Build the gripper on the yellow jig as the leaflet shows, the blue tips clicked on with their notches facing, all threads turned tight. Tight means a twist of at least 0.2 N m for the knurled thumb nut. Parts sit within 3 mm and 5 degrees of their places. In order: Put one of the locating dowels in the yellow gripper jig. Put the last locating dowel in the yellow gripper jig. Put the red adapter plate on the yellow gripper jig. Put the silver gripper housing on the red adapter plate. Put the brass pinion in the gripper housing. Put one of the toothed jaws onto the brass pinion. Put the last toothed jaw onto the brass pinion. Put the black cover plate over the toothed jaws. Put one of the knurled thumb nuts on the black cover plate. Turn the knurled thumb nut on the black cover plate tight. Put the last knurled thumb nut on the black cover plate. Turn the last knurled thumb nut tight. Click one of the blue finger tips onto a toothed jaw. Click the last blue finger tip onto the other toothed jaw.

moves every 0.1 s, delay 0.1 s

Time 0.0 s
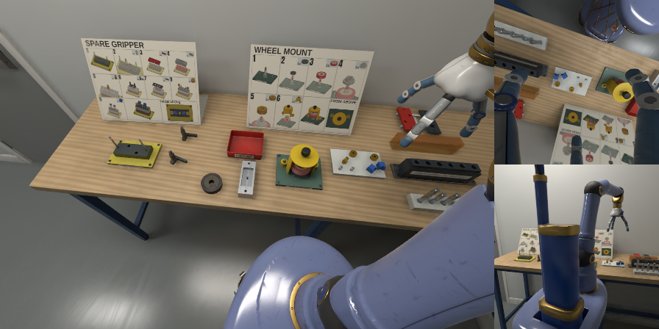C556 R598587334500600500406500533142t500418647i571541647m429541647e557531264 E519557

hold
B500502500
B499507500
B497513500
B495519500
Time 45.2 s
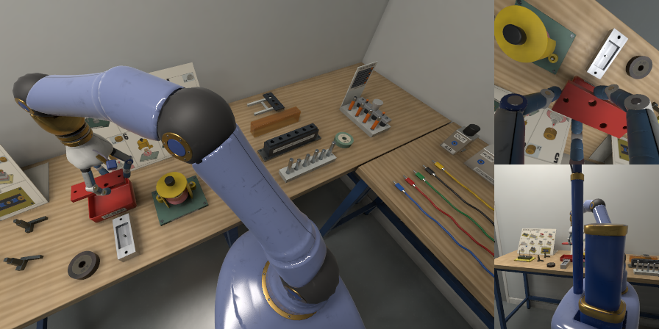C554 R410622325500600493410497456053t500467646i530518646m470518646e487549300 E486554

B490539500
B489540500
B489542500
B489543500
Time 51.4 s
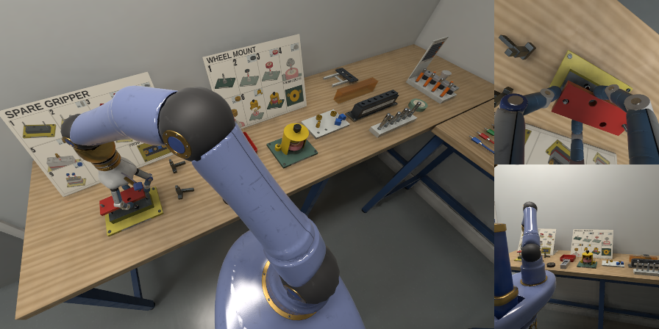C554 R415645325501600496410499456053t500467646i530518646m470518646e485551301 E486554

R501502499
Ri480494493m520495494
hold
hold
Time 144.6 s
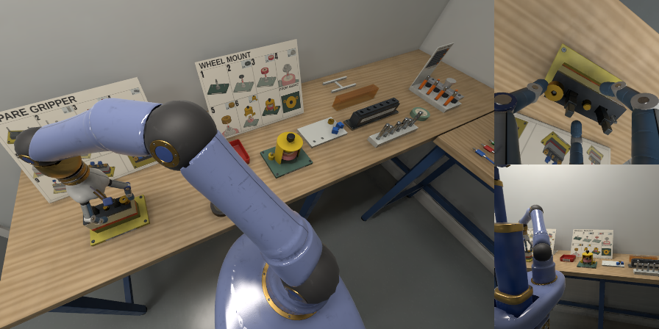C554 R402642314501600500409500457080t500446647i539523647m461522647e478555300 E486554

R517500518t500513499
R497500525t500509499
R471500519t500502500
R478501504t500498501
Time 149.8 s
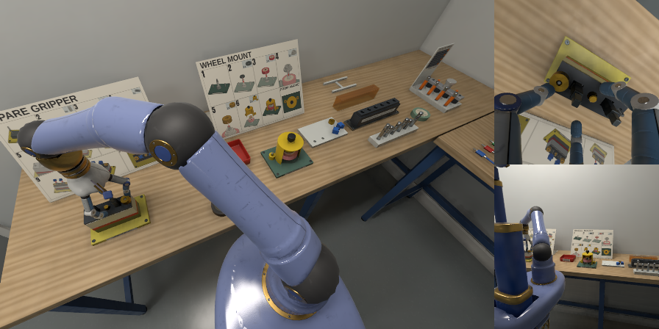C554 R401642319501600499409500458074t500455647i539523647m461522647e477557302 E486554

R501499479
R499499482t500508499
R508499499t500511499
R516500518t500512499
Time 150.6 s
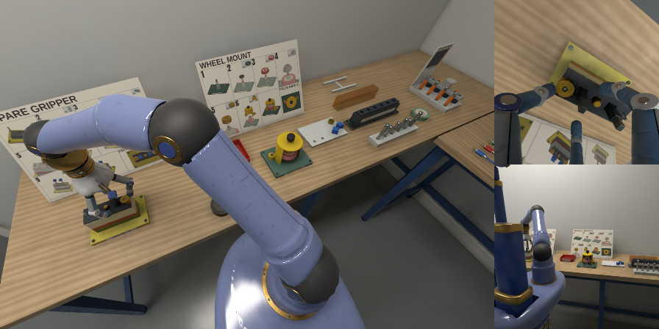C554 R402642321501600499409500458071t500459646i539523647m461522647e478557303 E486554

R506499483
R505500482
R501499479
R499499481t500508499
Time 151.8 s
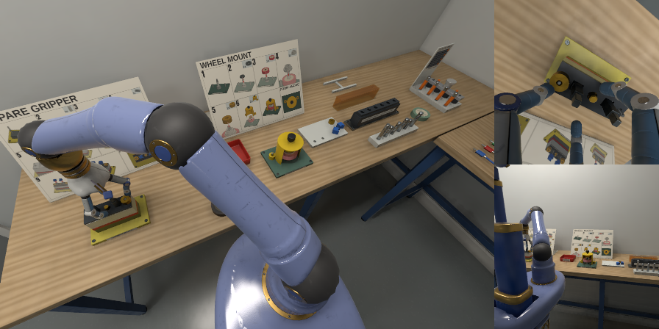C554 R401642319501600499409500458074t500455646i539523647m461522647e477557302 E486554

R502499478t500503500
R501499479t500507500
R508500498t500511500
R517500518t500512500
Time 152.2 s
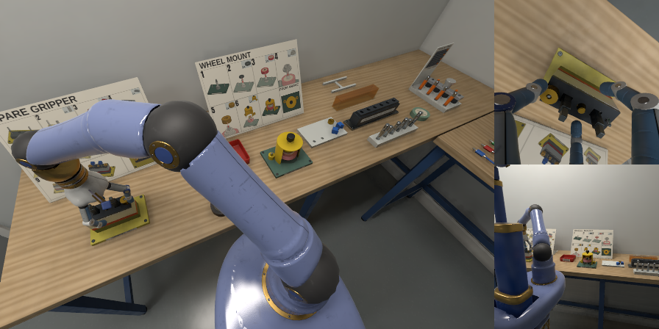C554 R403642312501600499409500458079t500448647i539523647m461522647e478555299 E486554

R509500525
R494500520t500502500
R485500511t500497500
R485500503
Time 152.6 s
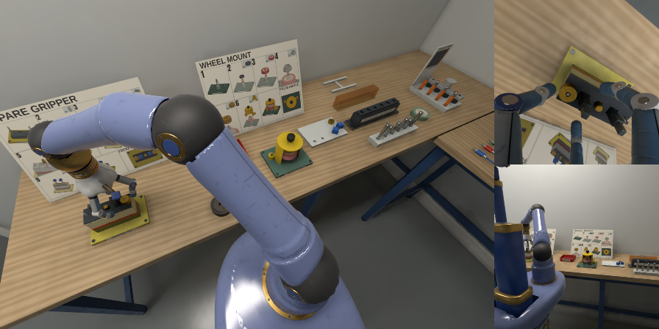C554 R405642320500600499409500458071t500459647i539523647m461522647e480555302 E486554

R490500495
R495500490
R498500490t500499500
R499500490
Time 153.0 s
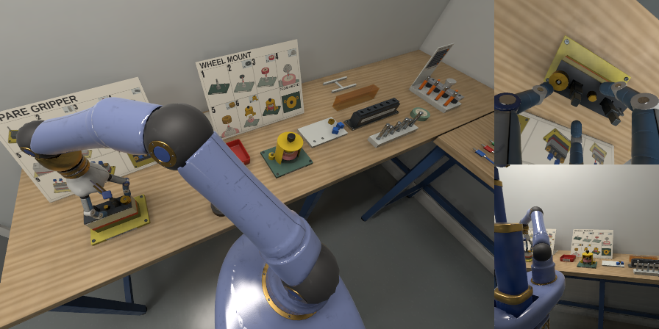C554 R401642319501600499409500458074t500455647i539523647m461522647e477558302 E486554

R499500487
R499499486t500503500
R500499487t500506499
R501500488t500508499
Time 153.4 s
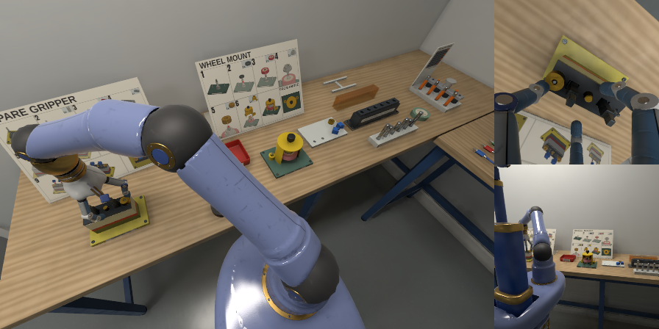C554 R400642317500600500410500456078t500449647i539523647m461522647e477558300 E486554

Rt500510499
Rt500511499
Rt500512499
Rt500513499
R501499487t500514498
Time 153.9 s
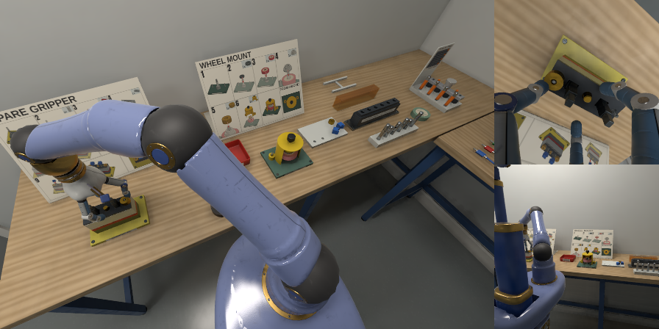C554 R400642317500600500411500455078t500449647i539523647m461522647e477558300 E486554

R501499482t500515498
R502499478t500516498
R503499477t500517498
R504499478t500519498
R503499481t500523497
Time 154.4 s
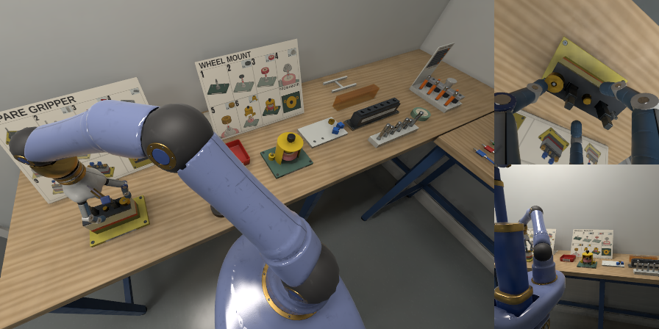C554 R401642315500600501411501454080t500446647i539523647m461522647e477557299 E486554

R501499490t500528497
R499500499t500528496
R500499503t500525495
R500499503t500524495
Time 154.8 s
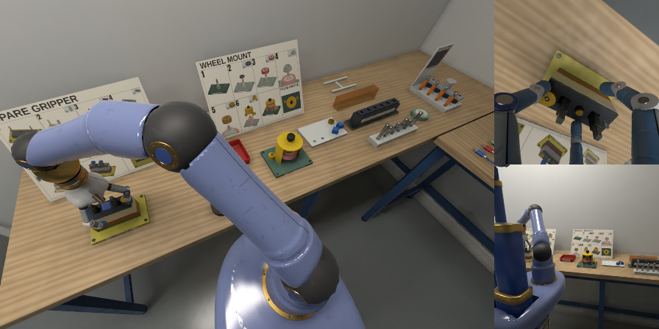C554 R403642313501600499409501458076t500452647i539523647m461522647e478555299 E486554

R499499502
R498499495
R499499491
R505499495t500514496
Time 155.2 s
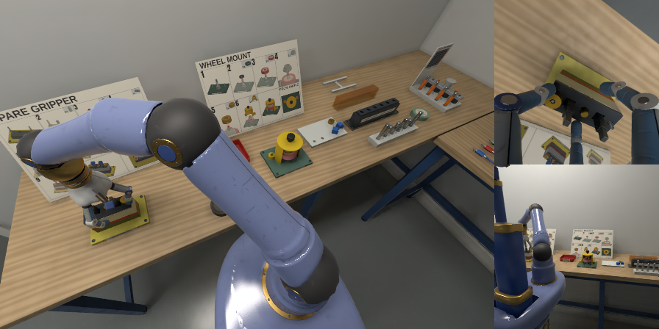C554 R405642313501600499409500459070t500460646i539523647m461522647e480554299 E486554

R511499506t500495501
R510499515t500484504
R506500517t500483504
R502501511t500487502
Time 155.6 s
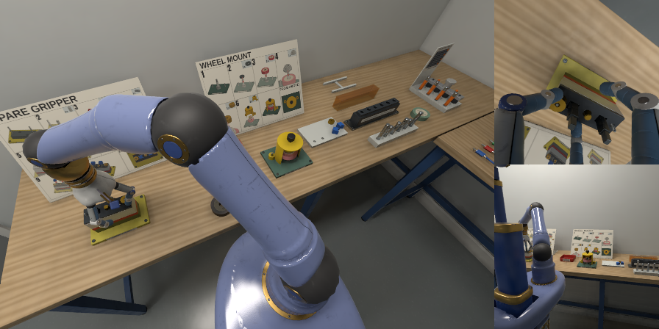C554 R408642315500600499409500458066t500467644i539523647m461522647e482552300 E486554

R501500504t500494501
Rt500498500
hold
R498500502
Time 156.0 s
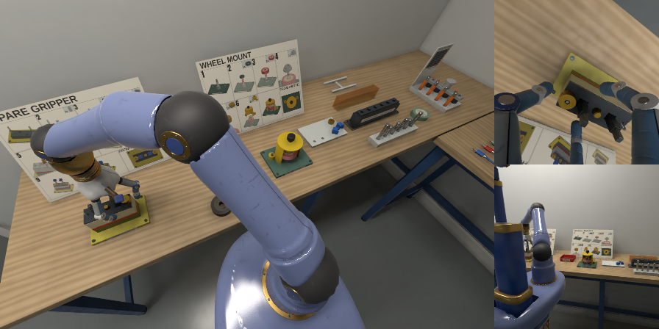C554 R408642317501600499409500458074t500455647i539523647m461522647e483552301 E486554

R492500509
R486500513
R483500509
R485500501
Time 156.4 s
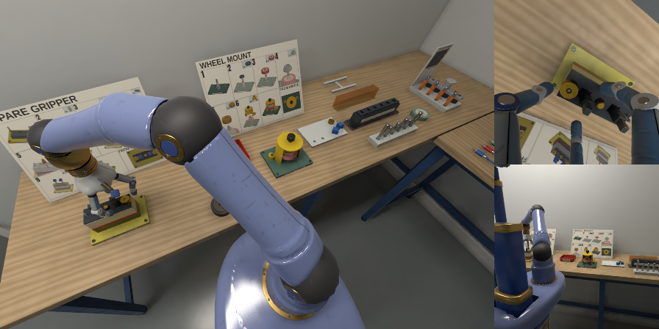C554 R404642321501600499409500458074t500455647i539523647m461522647e480555302 E486554

R490500494
R495500490
R498499490
R499499489t500502500
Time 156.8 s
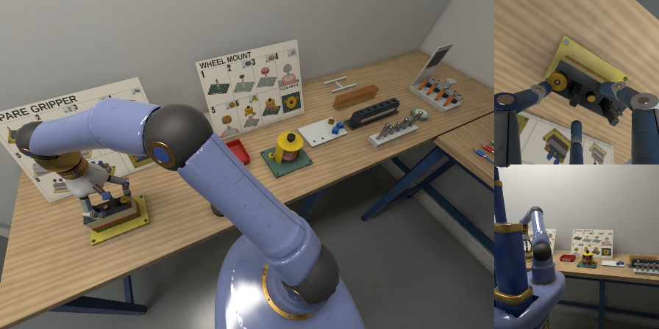C554 R400642319501600499409500458075t500453647i539523647m461522647e477558302 E486554

R499500487
R499500486t500506500
Rt500509499
Rt500513499
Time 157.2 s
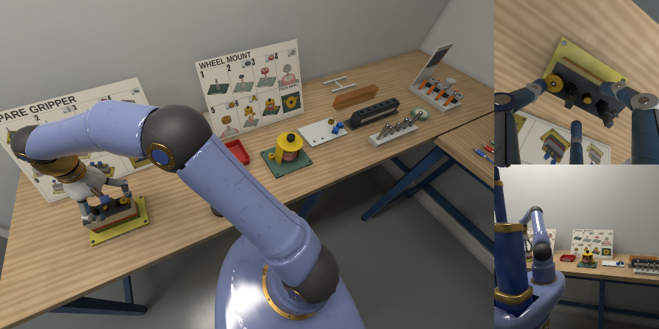C554 R400642317501600500410501457080t500446647i539523647m461522647e477558300 E486554

Rt500515499
Rt500517499
Rt500519498
Rt500520498
Rt500522497
R499499485t500523497
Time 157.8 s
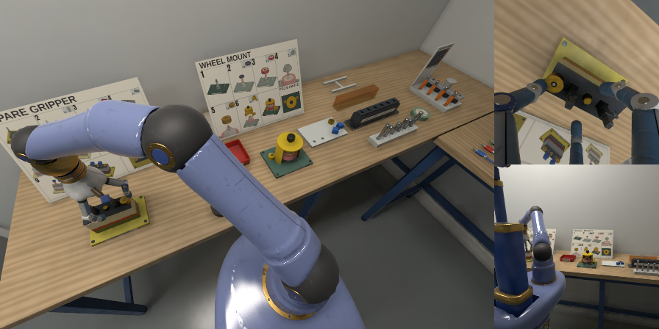C554 R400642317501600500410501456079t500447647i539523647m461522647e476557300 E486554

R499499481t500524497
R499499479t500525496
R500499478t500527496
R501499479t500528495
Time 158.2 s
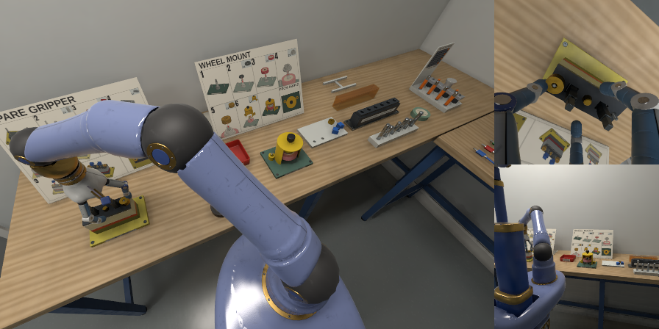C554 R401642315501600501411501455079t500447647i539523647m461522647e477557299 E486554

R503499480t500530495
R503499482t500531494
R499499491t500533494
R498500502t500527493
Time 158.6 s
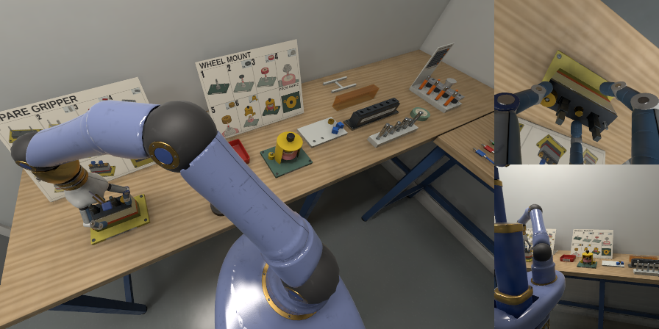C554 R403642312501600500410500457068t500464645i539523647m461522647e478555300 E486554

R504500504t500494502
R505499498t500480505
R504499493t500477505
R508500498t500479503
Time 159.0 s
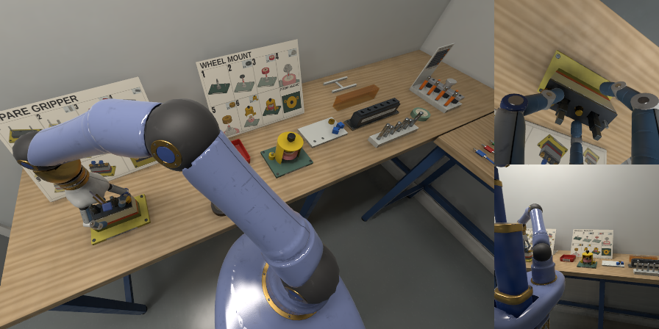C554 R404642312500600499409500458066t500467645i539523647m461522647e480554299 E486554

R512500505t500487501
R511500512t500498500
R507500517t500503500
R503500513
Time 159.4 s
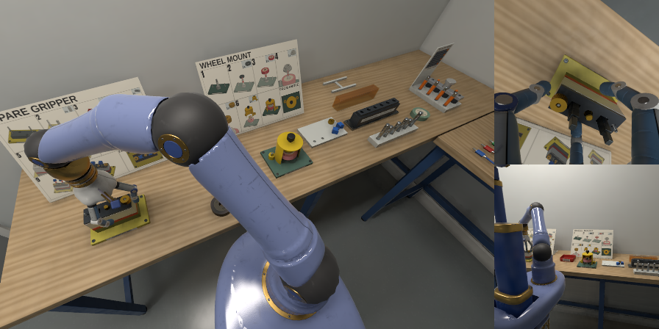C554 R408642315500600499409500458076t500452647i539523647m461522647e482552299 E486554

hold
R500499501
hold
hold
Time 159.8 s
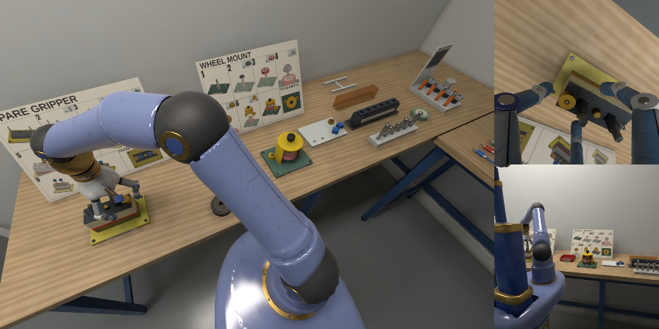C554 R408642317501600499409500458074t500455647i539523647m461522647e483552301 E486554

hold
R493500507
R486500514
R483501511
R484500503
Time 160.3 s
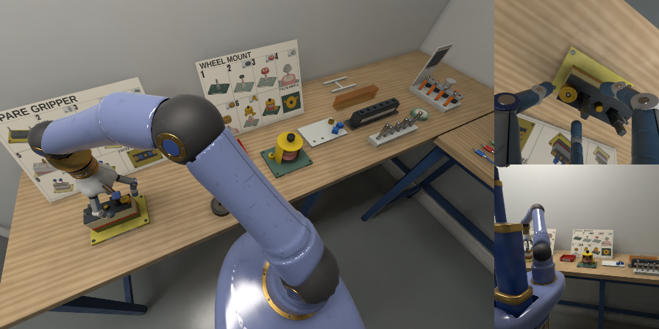C554 R405642320501600499409500458074t500455647i539523647m461522647e480555302 E486554

R490500495
R495500490
R498500490
R499499489
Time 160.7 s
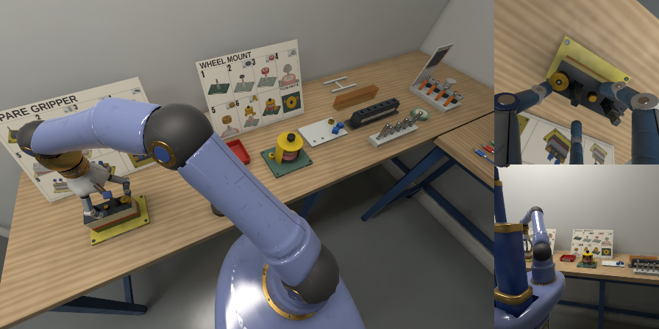C554 R401642319501600499409500458075t500454647i539523647m461522647e477558302 E486554

R499499487t500503500
R499500486t500505500
Rt500509499
R498499490t500513499
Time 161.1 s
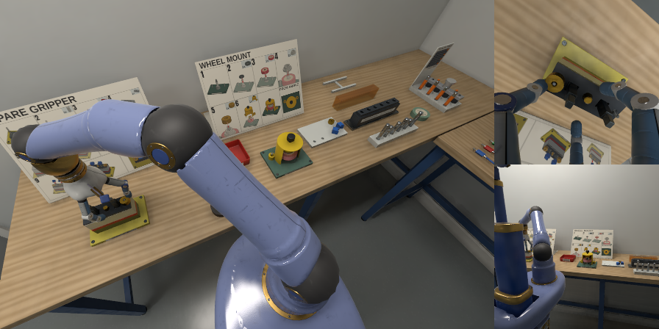C554 R400642317501600500410501457080t500446647i539523647m461522647e477557300 E486554

Rt500515499
Rt500517498
Rt500519498
Rt500521498
Rt500522497
R498499488t500524497
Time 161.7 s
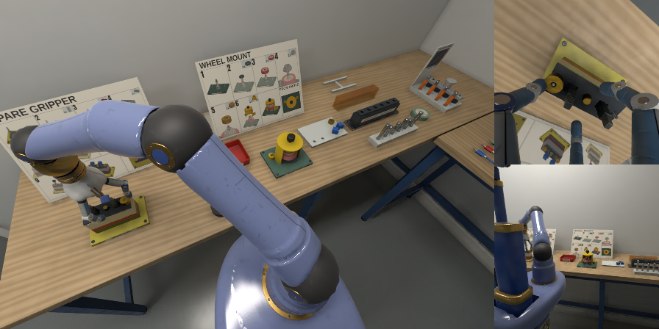C554 R400642317501600500410501456080t500446647i539523647m461522647e476557300 E486554

R498499483t500525496
R499499479t500526496
R499499478t500528496
R500499478t500530495
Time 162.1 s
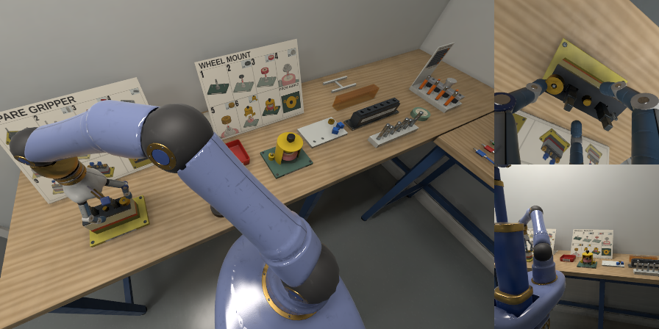C554 R401642315501600501411501455080t500446647i539523647m461522647e477557299 E486554

R501499479t500531494
R501499480t500533494
R498499490t500535493
R500500502
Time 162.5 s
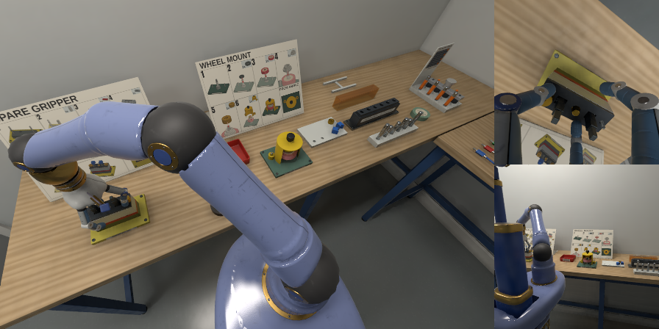C554 R402642312500600500410500457064t500469644i539523647m461522647e478555300 E486554

R505499504t500488503
R506499500t500478506
R504500496t500479505
R506500498t500486502
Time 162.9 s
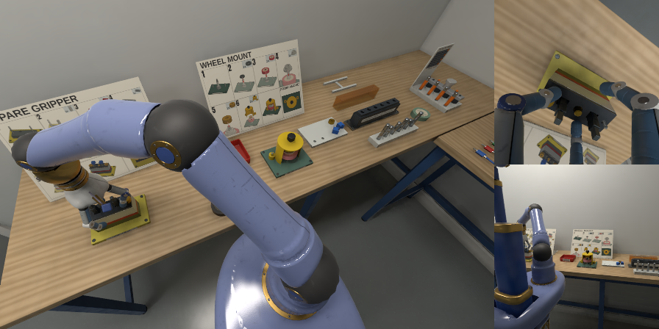C554 R404642312500600499409500458068t500464645i539523647m461522647e480554299 E486554

R511500503t500491501
R512499510t500497500
R509499517t500501500
R504500516
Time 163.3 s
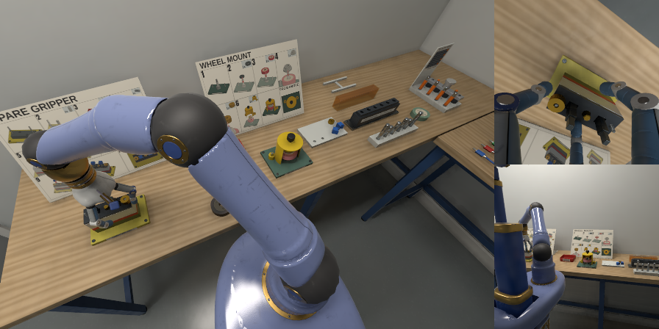C554 R408642314500600499409500458075t500454647i539523647m461522647e482552299 E486554

R501500508t500501500
hold
hold
hold
R493500508
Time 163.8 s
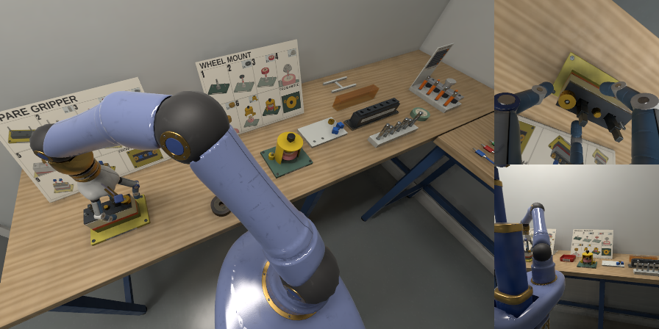C554 R408642317501600499409500458074t500455647i539523647m461522647e483552301 E486554

R486500514
R483501511
R484501503
R490500495
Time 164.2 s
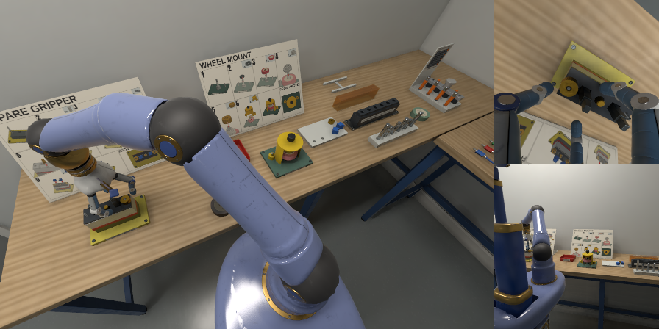C554 R404642321501600499409500458074t500455647i539523647m461522647e479556303 E486554

R495500490
R498499489
R499499489
R499500488
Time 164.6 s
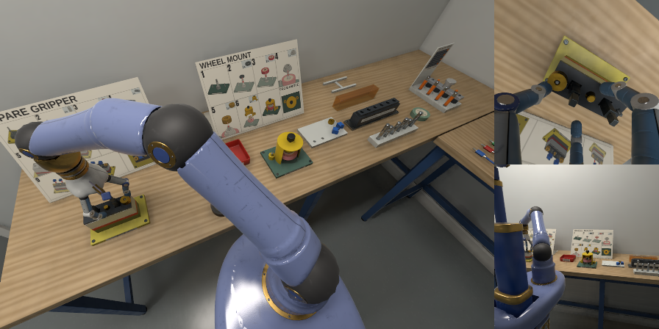C554 R400642319501600499409500458075t500453647i539523647m461522647e477558302 E486554

R499500486t500504500
Rt500507500
R500499488t500510499
Rt500514499
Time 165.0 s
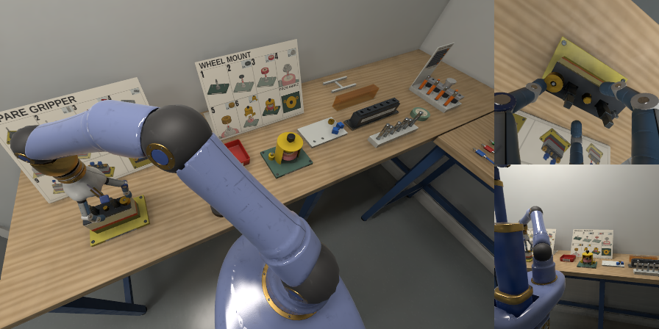C554 R400642317501600500410501456080t500445647i539523647m461522647e476558300 E486554

Rt500517499
Rt500519498
Rt500521498
Rt500522497
R498499487t500523497
R499499482t500525496
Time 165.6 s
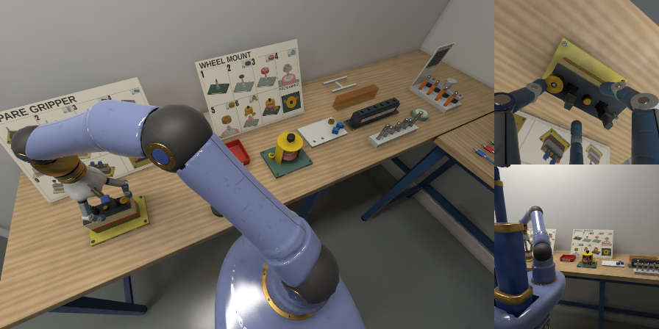C554 R400642317501600500410501456080t500446647i539523647m461522647e476557300 E486554

R499499480t500526496
R499499479t500528496
R500499479t500529495
R501499480t500531494
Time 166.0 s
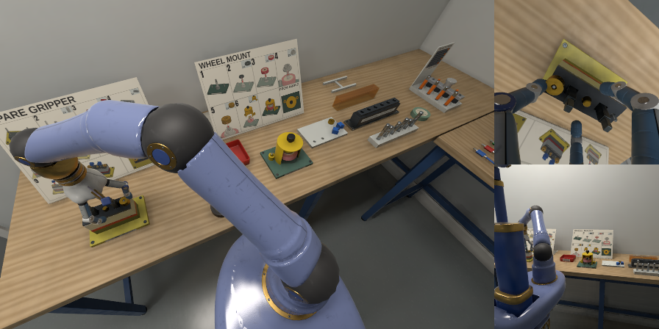C554 R401642315501600501411501455080t500446647i539523647m461522647e477556299 E486554

R501498484t500533494
R498499494t500534493
R501500502t500516496
R506500503t500486504
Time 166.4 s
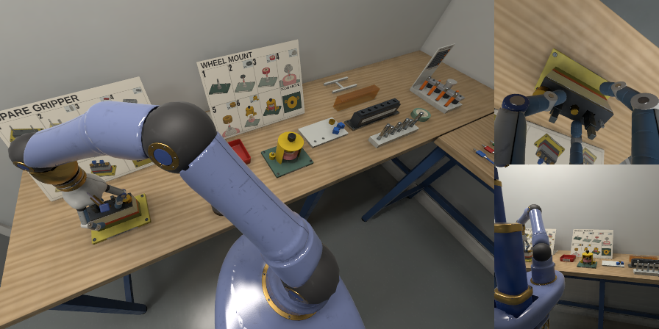C554 R402642312501600499410500457060t500475642i539523647m461522647e479555299 E486554

R505499499t500478506
R503500495t500481504
R507500499t500486502
R513499505
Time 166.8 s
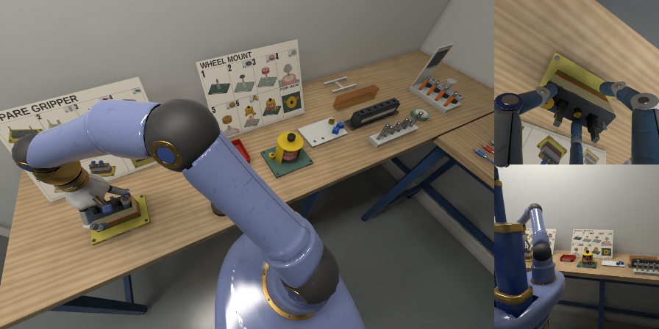C554 R405642311501600499409500458072t500458646i539523647m461522647e480553299 E486554

R512499512t500498500
R507500518
R503500514t500501500
hold
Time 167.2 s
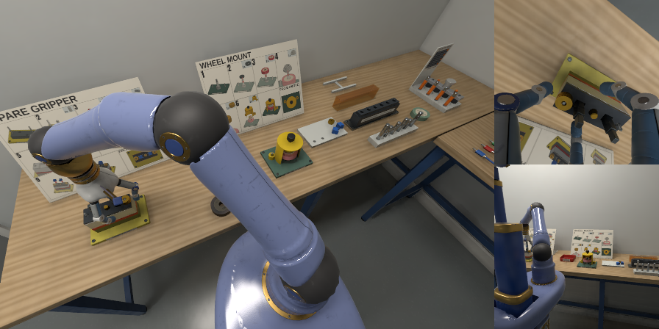C554 R408642316500600499409500458074t500454647i539523647m461522647e483552300 E486554

hold
R500500500
R499500501
R494500507
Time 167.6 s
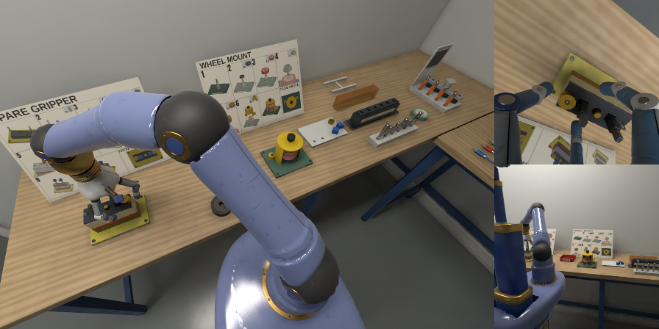C554 R408642317501600499409500458074t500455647i539523647m461522647e483552301 E486554

R488500513
R484501511
R483500504
R488500497
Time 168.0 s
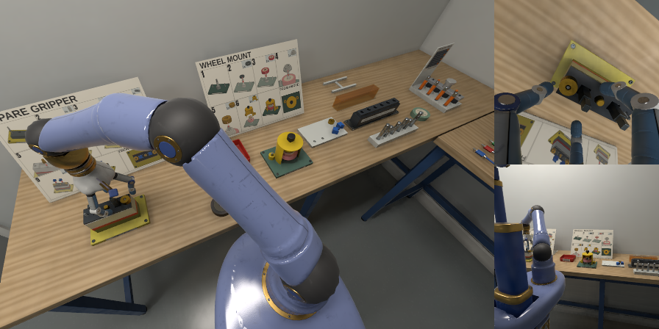C554 R403642321501600499409500458074t500455647i539523647m461522647e479556303 E486554

R494500491
R498500489
R499499490
R499499488
